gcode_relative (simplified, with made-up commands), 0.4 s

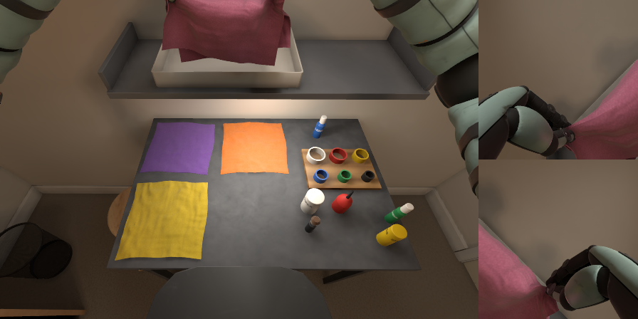R 564 -65 539, 34 0 -94, 94 -1 34, 0, tips 16 40 102, 19 49 106, 7 43 105. L 565 123 540, 34 0 -94, -94 0 -34, 0, tips 16 -32 104, 19 -42 106, 4 -35 102. Base. Head 0 52. Camera 100 0 691, 57 0 -82, 0 -100 0

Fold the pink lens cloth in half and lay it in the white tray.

T1 G91 G1 X30.5 Y-0.4 Z-16.2
T2 G91 G1 X30.9 Y-0.3 Z-17.3
